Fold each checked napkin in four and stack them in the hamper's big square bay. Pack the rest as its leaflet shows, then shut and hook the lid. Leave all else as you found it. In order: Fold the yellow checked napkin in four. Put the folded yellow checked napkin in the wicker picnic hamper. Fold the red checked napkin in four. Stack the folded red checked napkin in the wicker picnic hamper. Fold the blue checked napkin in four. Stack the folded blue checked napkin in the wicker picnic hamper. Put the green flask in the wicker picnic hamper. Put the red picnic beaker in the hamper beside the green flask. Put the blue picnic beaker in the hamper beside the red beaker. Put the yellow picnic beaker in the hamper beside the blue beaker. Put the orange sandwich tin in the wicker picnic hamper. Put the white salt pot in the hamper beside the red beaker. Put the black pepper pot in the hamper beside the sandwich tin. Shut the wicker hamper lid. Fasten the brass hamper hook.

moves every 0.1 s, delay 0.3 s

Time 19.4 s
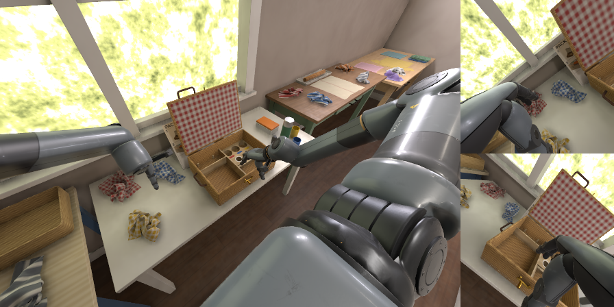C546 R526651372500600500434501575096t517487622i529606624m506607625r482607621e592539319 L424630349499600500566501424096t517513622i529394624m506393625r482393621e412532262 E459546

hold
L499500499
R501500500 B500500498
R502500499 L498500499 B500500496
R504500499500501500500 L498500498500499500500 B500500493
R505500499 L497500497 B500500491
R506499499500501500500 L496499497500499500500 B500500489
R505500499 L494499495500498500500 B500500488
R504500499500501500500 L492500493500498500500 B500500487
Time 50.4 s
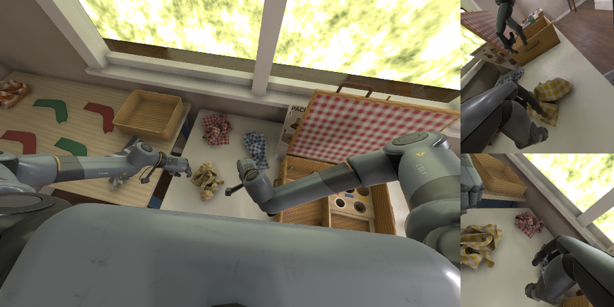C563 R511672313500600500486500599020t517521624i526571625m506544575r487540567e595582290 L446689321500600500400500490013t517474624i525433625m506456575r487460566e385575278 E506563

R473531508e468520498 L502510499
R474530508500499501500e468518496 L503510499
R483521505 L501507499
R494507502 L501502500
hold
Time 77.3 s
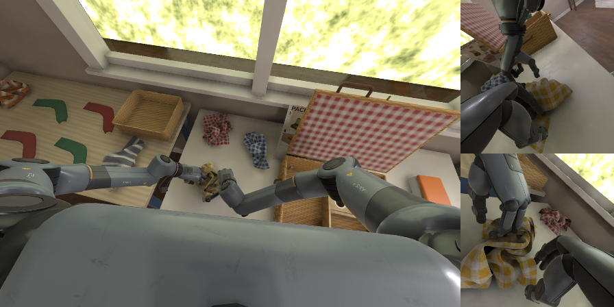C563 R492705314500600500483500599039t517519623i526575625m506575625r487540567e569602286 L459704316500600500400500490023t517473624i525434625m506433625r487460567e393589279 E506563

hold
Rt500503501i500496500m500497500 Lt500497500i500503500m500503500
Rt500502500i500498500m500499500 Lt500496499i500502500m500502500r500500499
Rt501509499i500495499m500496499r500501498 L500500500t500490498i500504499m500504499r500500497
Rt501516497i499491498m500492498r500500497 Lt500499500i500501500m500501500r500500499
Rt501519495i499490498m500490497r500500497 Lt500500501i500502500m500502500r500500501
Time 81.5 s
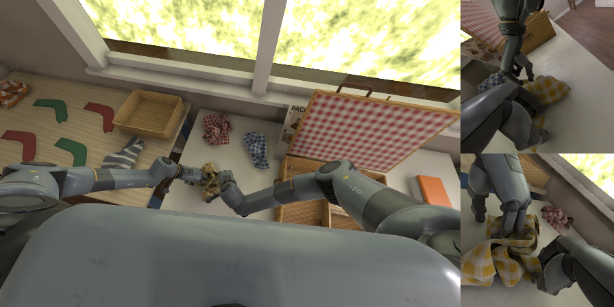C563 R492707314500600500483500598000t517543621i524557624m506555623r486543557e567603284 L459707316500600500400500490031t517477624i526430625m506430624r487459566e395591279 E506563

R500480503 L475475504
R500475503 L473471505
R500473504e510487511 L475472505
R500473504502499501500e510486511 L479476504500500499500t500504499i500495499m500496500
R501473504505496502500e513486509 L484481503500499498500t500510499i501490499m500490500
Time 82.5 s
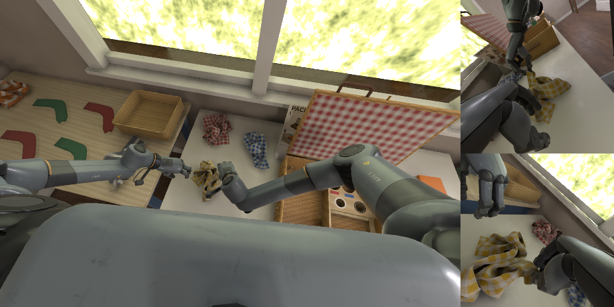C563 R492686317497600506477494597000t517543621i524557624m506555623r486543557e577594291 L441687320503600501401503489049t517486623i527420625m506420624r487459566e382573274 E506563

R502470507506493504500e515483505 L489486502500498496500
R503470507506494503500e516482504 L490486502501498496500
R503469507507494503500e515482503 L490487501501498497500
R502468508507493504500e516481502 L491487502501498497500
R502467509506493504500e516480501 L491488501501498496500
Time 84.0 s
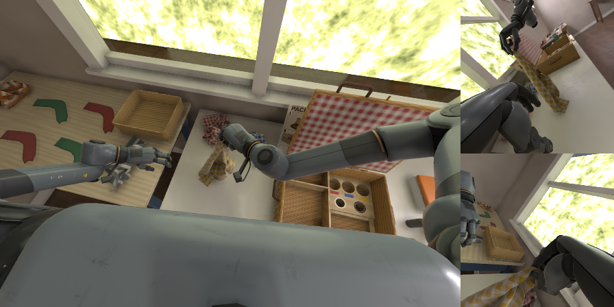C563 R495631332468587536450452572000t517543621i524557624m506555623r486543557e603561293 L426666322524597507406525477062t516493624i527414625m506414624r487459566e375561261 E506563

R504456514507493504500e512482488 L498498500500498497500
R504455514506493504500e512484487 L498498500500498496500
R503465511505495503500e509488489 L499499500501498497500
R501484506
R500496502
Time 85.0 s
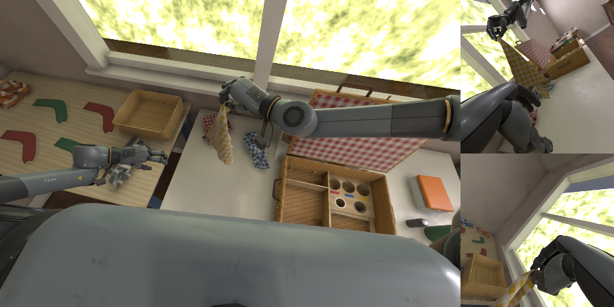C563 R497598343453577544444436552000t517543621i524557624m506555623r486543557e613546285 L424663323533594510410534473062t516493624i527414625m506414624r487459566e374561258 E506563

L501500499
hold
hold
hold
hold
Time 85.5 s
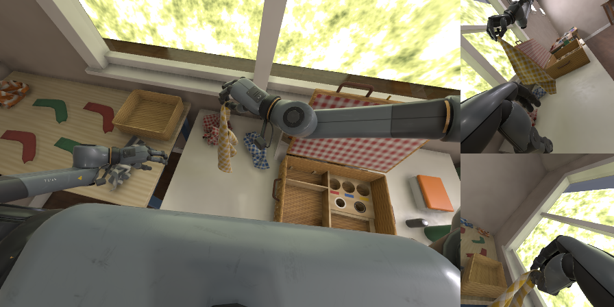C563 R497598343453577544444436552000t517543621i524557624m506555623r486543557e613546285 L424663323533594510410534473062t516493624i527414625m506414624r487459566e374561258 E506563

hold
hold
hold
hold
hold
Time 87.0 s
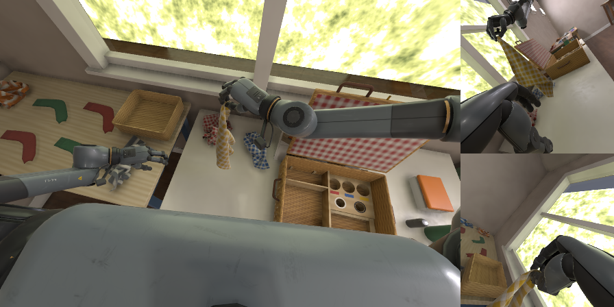C563 R497598343453577544444436552000t517543621i524557624m506555623r486543557e613546285 L424663322533594510410534473062t516493624i527414625m506414624r487459566e374560258 E506563

hold
hold
hold
hold
hold
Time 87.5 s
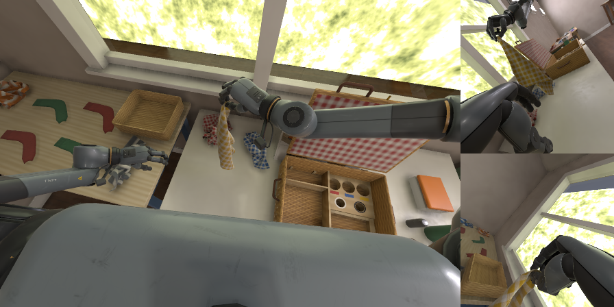C563 R497598343453577544444436552000t517543621i524557624m506555623r486543557e613546285 L424663322533594510410534473062t516493624i527414625m506414624r487459566e374560258 E506563

hold
hold
hold
hold
R500499498500495500500 L506496505496497498500t500498500i500501500m500502500
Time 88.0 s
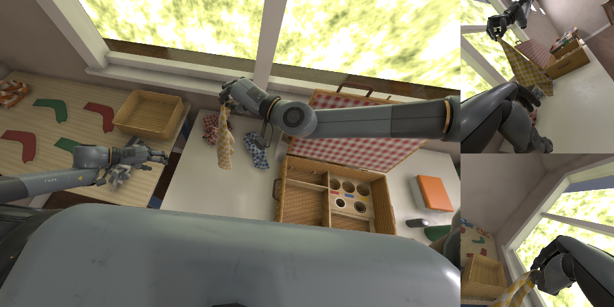C563 R497598343453577544444436552000t517543621i524557624m506555623r486543557e613546285 L424663322533594510410534473062t516493624i527414625m506414624r487459566e374560258 E506563

R500499497500491500500 L512493509491494497500t500495500i500504500m500505500
R501500497499489499500 L514493511490493497500
R500500496499489499500 L514493511490493497500t500499500i500499500m500500501
R500500496499490499500 L513493509491493498500t501495500i500502500m500502500
R502501497499491499500 L511494508492494498500t500499500m500501500
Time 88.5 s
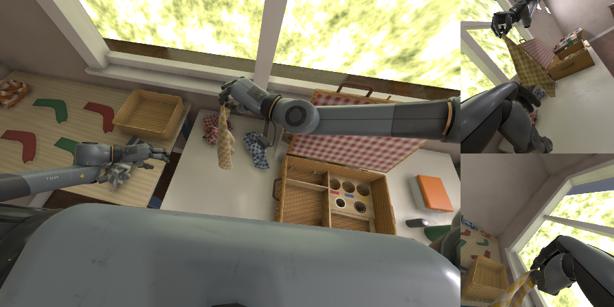C563 R497598342450577541440436548000t517543621i524557624m506555623r486543557e614548283 L427662324535594506412534467059t517491624i527415625m506416624r487459566e375561260 E506563

R504500498500492499500 L511494508492494497500t500496500m500503500
R502499497500491499500 L512494509491493497500t500501500m500501500
R499499497500490499500 L513493510491493497500
R499499498500489500500 L514493511491493497500
R500499497499489500500 L514493511490493497500
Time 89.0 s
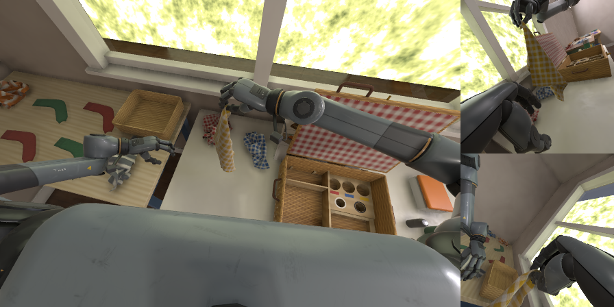C563 R497598340446578531432438538000t517543621i524557624m506555623r486543557e615575272 L433658329539592495418532452051t517487624i527418625m506419625r487459566e375561263 E506563

R501500496499489499500 L513493510490493497500
R501499496500490499500 L513493510490493497500
R500499496500490499500 L514493510491493497500
R500500497500489498500 L513494510491493497500
R500500497499489498500 L513494510490493497500
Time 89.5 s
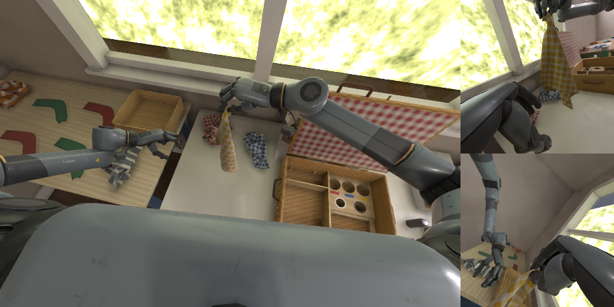C563 R498598338442580518424439522000t517543621i524557624m506555623r486543557e611583271 L442654334546587483429525435051t517487624i527419625m506420625r487459566e377561268 E506563

R500500497499490499500 L513493510490492497500
R500499497500490499500 L514493510491492497500
R500499497500489499500 L514493510491493497500
R500500496499489499500 L513493510490493497500
R500500497499489499500 L513494510490493497500
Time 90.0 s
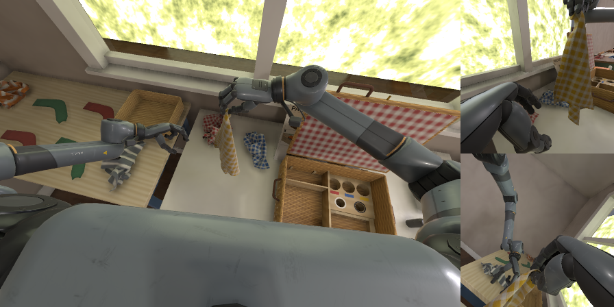C563 R498598335442581506419441507000t516543621i524557624m506555623r486543557e608584275 L449650340554580474440515421051t517487624i527419625m506419625r487459566e378562273 E506563

R500500497500489498500 L514494510490493497500
R500500498500492499500 L511494508492494498500
R500499498 L505497504
R500499499500499500500
hold
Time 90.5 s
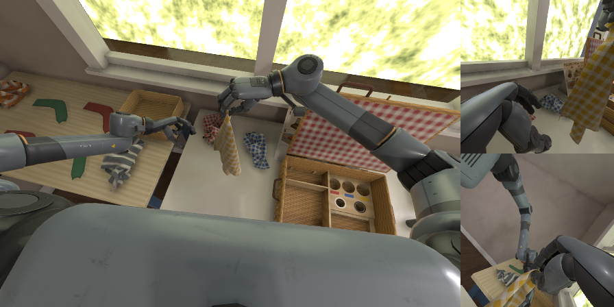C563 R498598333444582494418443490000t516543621i524557624m506555623r486543557e604583281 L457646345562571468452502412051t517487624i527419625m506419625r487459566e380562278 E506563

R500500499
hold
hold
hold
hold
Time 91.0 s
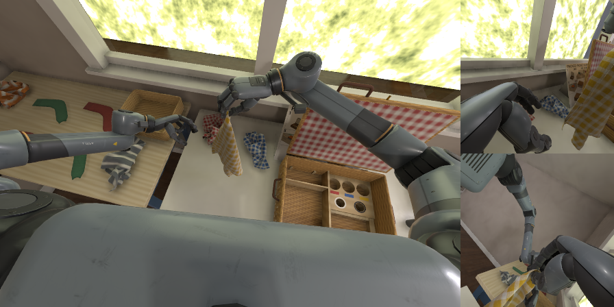C563 R498598333444582492419443487000t516543621i524557624m506555623r486543557e603583282 L459645346564570467454500411051t517487624i527419625m506419625r487459566e381562279 E506563

L499500500
hold
L500500500
hold
hold
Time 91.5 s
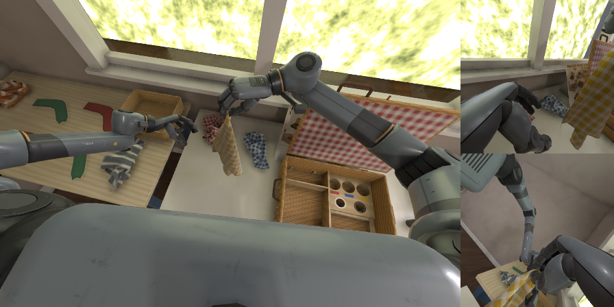C563 R498598333444582492419443487000t516543621i524557624m506555623r486543557e603583282 L458646346564570467454500411051t517487624i527419625m506419625r487459566e381562279 E506563

hold
hold
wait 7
L508506498t500498500i500503500m500503500
L516512496t500495500i500505500m500505500
L519514495i500505500m500505500
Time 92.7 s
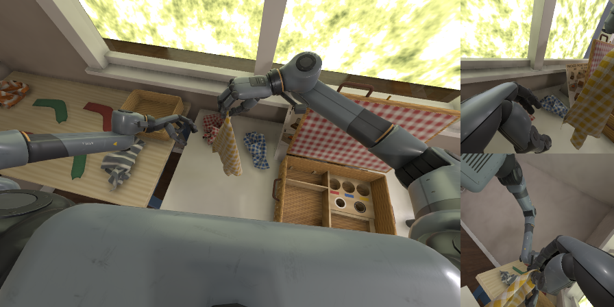C563 R498598333444582492419443487000t516543621i524557624m506555623r486543557e603583282 L458646346564570467454500411051t517487624i527419625m506419625r487459566e381562279 E506563

L519513495t500496500i499506500m500505500
L519513495t500500499i500501500m500501500
L519514495t500495499i500503499m500503499
L519514495t500499500i500501500m500501500
L517512496t500498500i500503500m500502500
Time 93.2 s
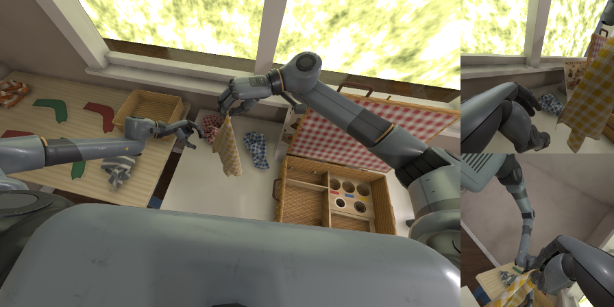C563 R498598333444582492419443487000t516543621i524557624m506555623r486543557e603583282 L467652344564570467454500411040t517482624i526425625m506426625r487459566e383567281 E506563

L511507498t500492499i500506499m500505499r500500498
Lt500499500i500499500m500499500r500500501
L500500499i500498500m500498500r500500501
Lm500497501
hold
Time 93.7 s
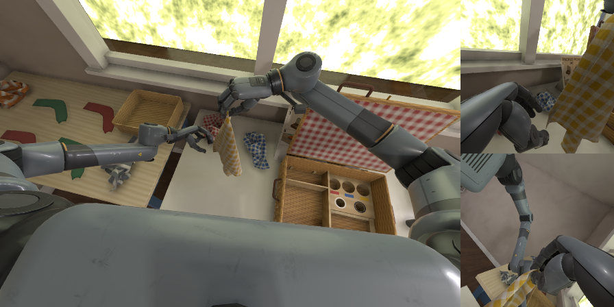C563 R498598333444582492419443487000t516543621i524557624m506555623r486543557e603583282 L475658342564570467454500411030t517477623i526430624m506430624r487459565e386574282 E506563

hold
L504504499
L509508497
L510510497
L510509497
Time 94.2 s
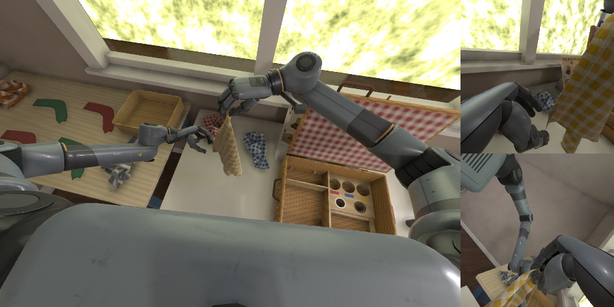C563 R498598333444582492419443487000t516543621i524557624m506555623r486543557e603583282 L475658342564570467454500411036t517479623i526427625m506426625r487459567e386574282 E506563

L510509496
L509508497
L506505498
hold
hold
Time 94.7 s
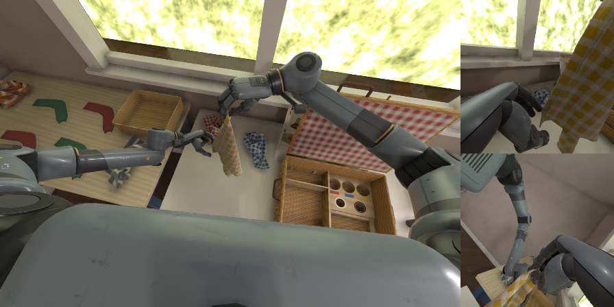C563 R498598333444582492419443487000t516543621i524557624m506555623r486543557e603583282 L481663340564570467454500411036t517479623i526427625m506426625r487459567e389579283 E506563

hold
Lt500495500i500505500m500505500
hold
Lm500505500
Li500501500m500501499
Lt501493499i500503500m500504499r500500498
Lt500501500i500501500m500501500r500501500
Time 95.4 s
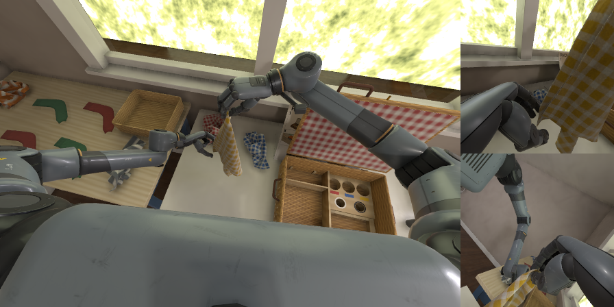C563 R498598333444582492419443487000t516543621i524557624m506555623r486543557e603583282 L482664340564570467454500411029t517476623i526430625m506430625r487459567e390581283 E506563

Lt500495499i500504499m500504499r500500499
Lt499502501i500499500m500499501r500500501
Lt500498501i500504501m500504501
Lt500498501i500503501
Lt500496500i500505500m500505500
Lt500494499i500503499m500503499
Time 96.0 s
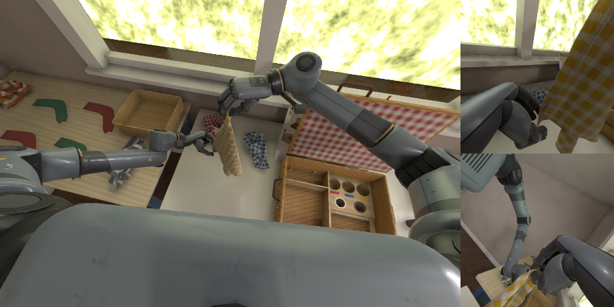C563 R498598333444582492419443487000t516543621i524557624m506555623r486543557e603583282 L482664340564570467454500411021t517472623i525434624m506434624r487460566e390580283 E506563

Lt500498500i500503500m500503500
Lt500496500i500505500m500505500
Lt500497500m500505500
Lt500496500i499506500m500506500
Lt500496500i499506500m500506500
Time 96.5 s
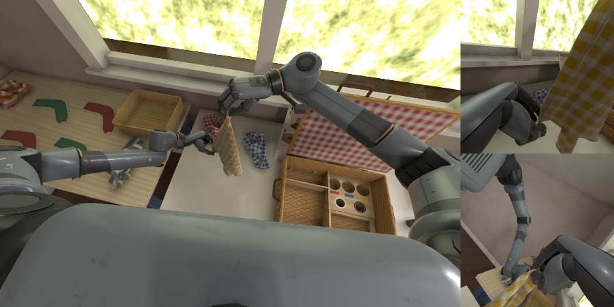C563 R498598333444582492419443487000t516543621i524557624m506555623r486543557e603583282 L482664340564570467454500411011t517467623i525439625m506440625r487460567e390580283 E506563

Lt500496500i499506500m500505500
Lt500496500i499507499m500506500
Lt500495500m500505500
Lt500494500
Lt500494498i500505498m500504498
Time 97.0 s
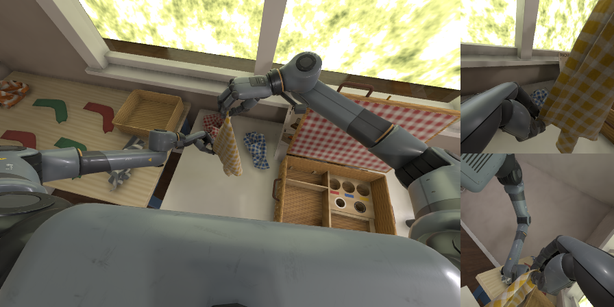C563 R498598333444582492419443487000t516543621i524557624m506555623r486543557e603583282 L482664340564570467454500411000t517462624i524447625m506448625r487460567e390580283 E506563

Lt502485495i499509497m500508496r500500498
Lt503478492i499513495m500511494r500500497
Lt503476490i499514494m500511493
Lt503476491r500500497
Lm500508495r500500497
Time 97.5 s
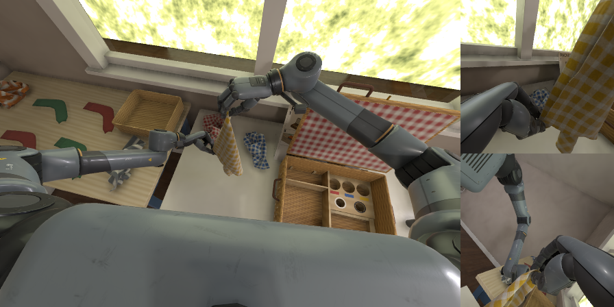C563 R498598333444582492419443487000t516543621i524557624m506555623r486543557e603583282 L482664340564570467454500411000t516462624i524449625m506451626r487460566e390580283 E506563

Lt503477491r500500497
Lr500500497
Lr500500497
hold
R501501500500504500500 L494497501501500501500r500499498
R503502501500510500500 L483493503504501502500r500499498
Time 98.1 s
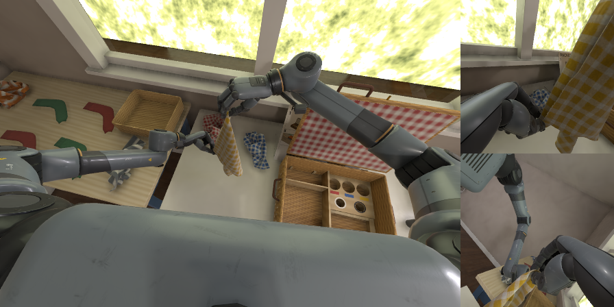C563 R498598333444582492419443487000t516543621i524557624m506555623r486543557e603583282 L482664340564570467454500411000t517461624i524448625m506456623r487460561e390580283 E506563

R505503500500515500500 L477489505506501504500
R506504499500516500500 L476487504506501504500r500499499
R506506499500516500500 L477487504506502504500
R506506500500517500500 L479487504506502504500r500499499
R507507501500517500500 L482487504506501504500
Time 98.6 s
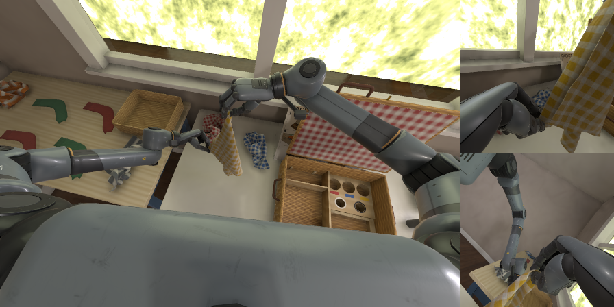C563 R499599333443582499418443499000t516543621i524557624m506555623r486543557e607583277 L475661341561574470453503412000t517461624i524448625m506456623r487459557e387577281 E506563

R507508501500516500500 L485486503505501504500
R507508499500515499500 L488485502507501504500
R507508499499515499500 L491484501509501504500
R507509500499515499500 L492485500510500503500
R507510500499515498500 L492484500511500503500
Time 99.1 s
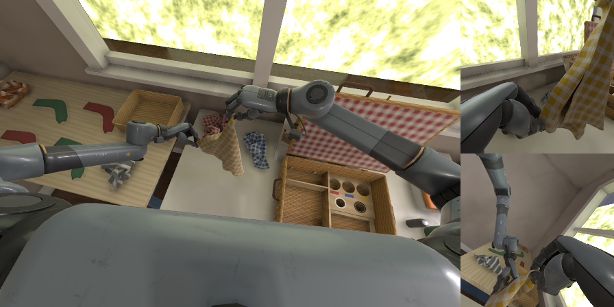C563 R502602334446582517421443524000t517543621i524557624m506555623r486543557e614581267 L464654344554581477451509413000t517461624i524448625m506456623r486457556e381568277 E506563

R504508495499512499500e507479501 L492485500510500503500
R504507496499510500500e498525481 L494487500509500502500
R506510500498510499500e489553469 L496489499508500502500
R510511501498512498500e480561461 L496487499508500502500
R511513500499514498500e470562455 L496484499510500502500
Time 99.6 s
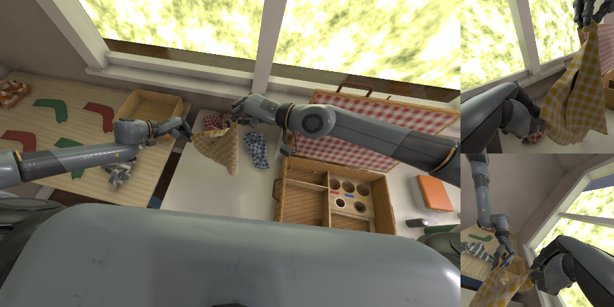C563 R506607334454584528428446544000t517543621i524557624m506555623r486543557e620568266 L460647345549587492449520416000t517461624i524448625m506456623r486457556e377565268 E506563

R511516500499515498500e463558452 L496483499511500503500
R510516499499515498500e459548454 L496482499511500503500
R510517498499515498500e459537457 L496481499511500503500
R511518498499515498500e459529460 L497481499511500503500
R511518498499515498500e458523463 L499481499511500503500
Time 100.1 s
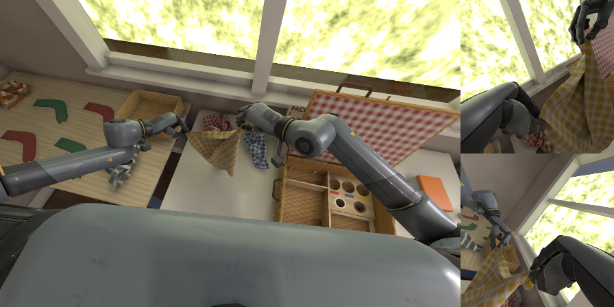C563 R511614334463585536441448562000t517543621i524557624m506555623r486543557e607600244 L456638345544589509448534421000t517461624i524448625m506456623r486457556e375566258 E506563

R511519498499515498500e458517465 L500481499511500503500
R508515498499512498500e467510474 L499485499509500503500
R504507499e484504488 L500493500
Re495501497 L500498501
R500500502500500500500
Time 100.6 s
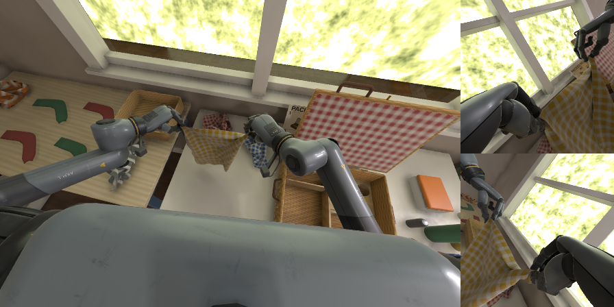C563 R518624334477587543460451578000t517543621i524557624m506555623r486543557e585614223 L455627345539588528446546430000t517461624i524448625m506456623r486457556e375568247 E506563

hold
hold
L500500499
R499499499
R499499499 L500500499
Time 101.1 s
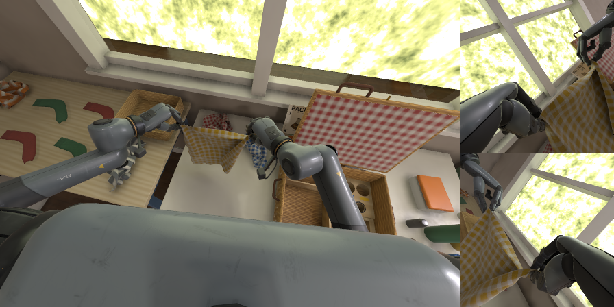C563 R519626334480588544464452580000t517543621i524557624m506555623r486543557e581616219 L455625345537587531445548432000t517461624i524448625m506456623r486457556e375568245 E506563

hold
hold
hold
hold
hold
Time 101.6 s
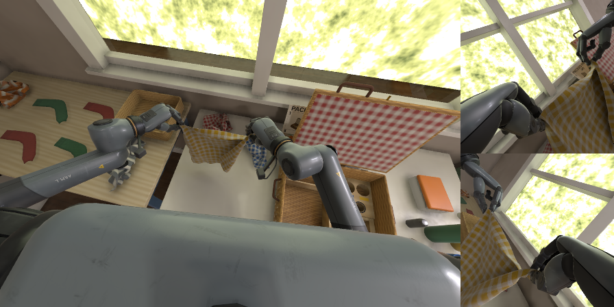C563 R519625333480588544464452580000t517543621i524557624m506555623r486543557e581616219 L455625345538587531445548432000t517461624i524448625m506456623r486457556e375568245 E506563

hold
hold
hold
hold
hold
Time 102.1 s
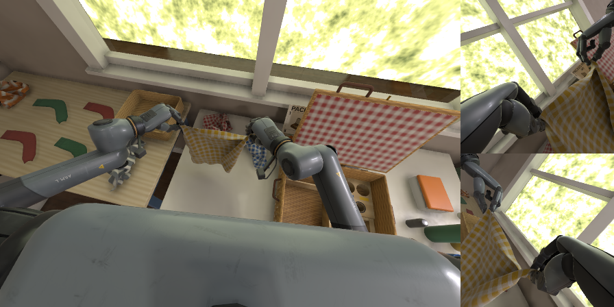C563 R519625333480588544464452580000t517543621i524557624m506555623r486543557e581616219 L455625345538587531445548432000t517461624i524448625m506456623r486457556e375568245 E506563

hold
hold
hold
hold
hold
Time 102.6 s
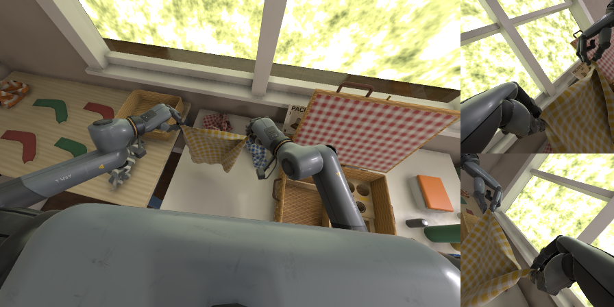C563 R519625333480588544464452580000t517543621i524557624m506555623r486543557e581616219 L455625345538587531445548432000t517461624i524448625m506456623r486457556e375568245 E506563

hold
R501500499505498503500e506496493
R503501499510496507500e514491488
R505502498512495508500e522488491
R505501499512495508500e531484500
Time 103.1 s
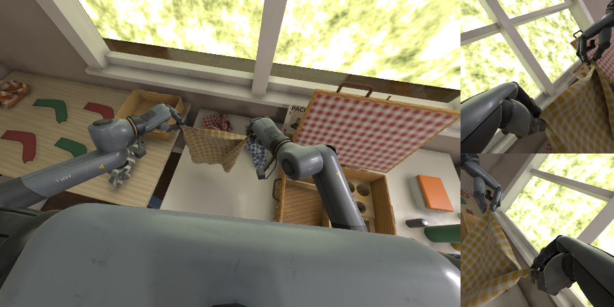C563 R519625333480588544464452580000t517543621i524557624m506555623r486543557e581616219 L455625345538587531445548432000t517461624i524448625m506456623r486457556e375568245 E506563

R504501500512496508500e543478512
R504502501512496508500
R505503501511496507500e558459542
R507503501511496507500e547458546
R507503501512496508500e531466541
